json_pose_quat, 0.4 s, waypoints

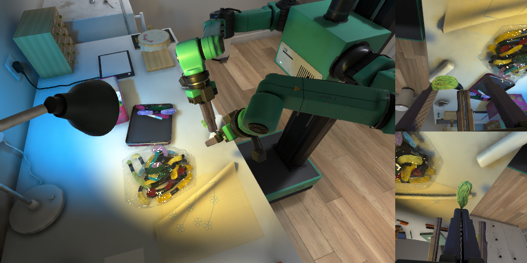R 486 111 153, -13 48 -87, -97 -26 0, 2. L 474 150 150, 13 -49 -86, 97 26 0, 80. Camera 660 493 659, -19 -59 -78, -94 33 -2
{"right": {"position": [0.486, 0.111, 0.153], "rotation": [0.156, -0.767, 0.588, 0.203], "gripper": 0.002}, "left": {"position": [0.474, 0.150, 0.150], "rotation": [0.206, 0.587, 0.766, -0.161], "gripper": 0.080}}

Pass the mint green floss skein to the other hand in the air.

{"right": {"position": [0.487, 0.111, 0.153], "gripper": 0.000}, "left": {"rotation": [0.206, 0.588, 0.766, -0.160], "gripper": 0.044}}
